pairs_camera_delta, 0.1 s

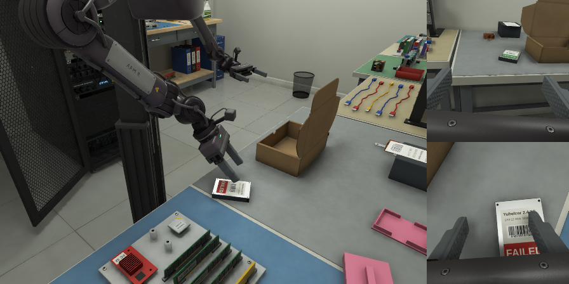R 64 74 796, 60 74 29, -19 49 -85, 73. L 195 -301 1328, 63 45 -63, -77 32 -55, 110. Base. Camera 520, 0 -87 -50

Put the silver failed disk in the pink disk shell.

R: position x=-22 y=-4 z=-20 rotation rx=+0.2 ry=+0.1 rz=+0.0 grip=+19 | L: position x=+0 y=+0 z=+0 rotation rx=+0.0 ry=+0.0 rz=-0.1 | base forward=+0 left=+0 turn_left=+0.0
